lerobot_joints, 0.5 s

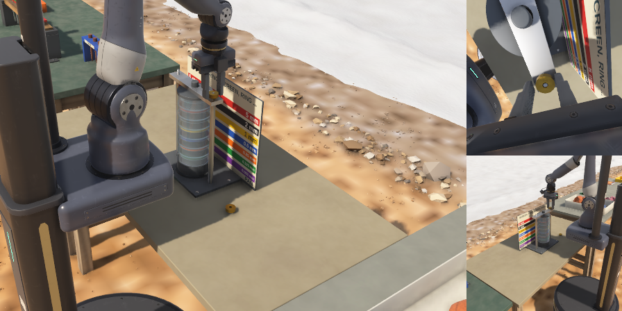R joints -11 14 111 0 54 102, 372 60 312, 1 0 -100, 100 -1 1, 36. Torso joints 581. Base. Camera -413 -1075 975, 51 67 -53, 81 -58 5
{"j1.pos": -11.0, "j2.pos": 14.3, "j3.pos": 111.5, "j4.pos": -0.2, "j5.pos": 53.9, "j6.pos": 101.6, "grip.pos": 32, "t1.pos": 580.5, "forward.pos": 0.0, "left.pos": 0.0, "turn_left.pos": 0.0}

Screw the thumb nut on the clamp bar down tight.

{"j1.pos": -10.7, "j2.pos": 14.3, "j3.pos": 111.5, "j4.pos": 0.2, "j5.pos": 53.9, "j6.pos": 38.6, "grip.pos": 32, "t1.pos": 580.5, "forward.pos": 0.0, "left.pos": 0.0, "turn_left.pos": 0.0}
